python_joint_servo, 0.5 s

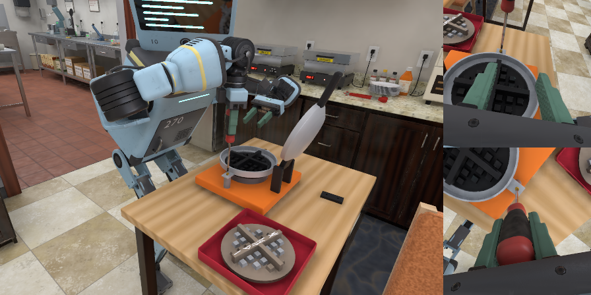R joints 141 36 -81 105 111 -106 -158, 457 -152 242, -1 -1 -100, 78 -63 -1, 29. L joints 109 50 -69 123 -62 41 -32, 428 26 208, -3 -92 -38, -100 3 0, 49. Torso joints 329. Base. Camera 873 -753 520, -54 73 -42, 79 61 5
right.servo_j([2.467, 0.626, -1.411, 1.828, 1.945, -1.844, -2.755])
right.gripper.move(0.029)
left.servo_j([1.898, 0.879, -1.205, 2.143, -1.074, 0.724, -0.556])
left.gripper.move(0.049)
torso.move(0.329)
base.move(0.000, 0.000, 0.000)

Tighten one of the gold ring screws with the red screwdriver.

right.servo_j([2.449, 0.632, -1.416, 1.845, 1.929, -1.830, -2.743])
right.gripper.move(0.000)
